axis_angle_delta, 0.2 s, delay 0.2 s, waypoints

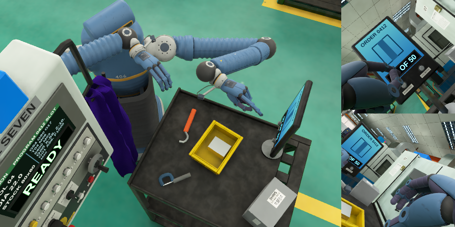R 412 220 250, 54 35 -76, 67 36 65, 55, tips 15 6 144, 23 76 142, 6 76 142, -10 77 137. L 526 548 154, 52 51 -68, -48 -48 -73, 0, tips 35 -90 106, 30 -119 142, 5 -31 68, -9 -29 61. Camera 1057 197 1209, -47 3 -88, 12 99 -3

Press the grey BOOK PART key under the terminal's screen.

right position: -0.1 0.0 0.1; rotation: 0.22 -0.92 -0.33 0.3; gripper: 5.5; thumb: 0.0 -0.1 0.0; index: 0.0 -0.1 0.0; middle: 0.0 -0.1 0.0; ring: 0.0 0.0 0.0
left position: -0.1 -0.2 0.3; rotation: 0.52 0.71 -0.48 0.5; thumb: 0.0 0.0 0.0; index: 0.0 0.0 0.0; middle: 0.0 0.1 0.0; ring: 0.0 0.0 0.1
